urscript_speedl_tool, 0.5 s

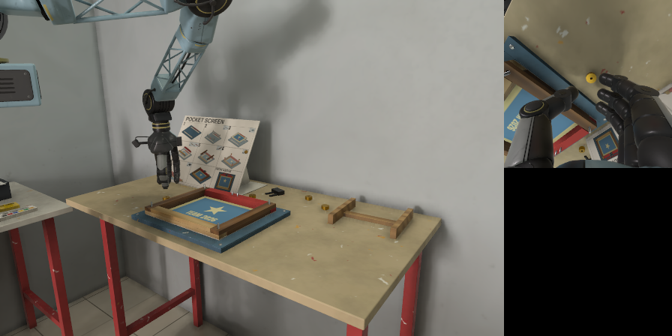R -311 352 1242, 1 100 1, -6 -1 100, 33, tips 0 -29 176, 30 27 178, 0 27 178, -30 27 178. Camera 433, -1 25 97, 100 2 0

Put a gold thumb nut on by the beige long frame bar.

speedl(in_tool([0.010, 0.012, 0.064, 0.03, 0.02, -0.01]), a=5)
rq_move(199)
set_thumb([0.000, 0.000, 0.000])
set_index([0.000, 0.000, 0.000])
set_middle([0.000, 0.000, 0.000])
set_ring([0.000, 0.000, 0.000])
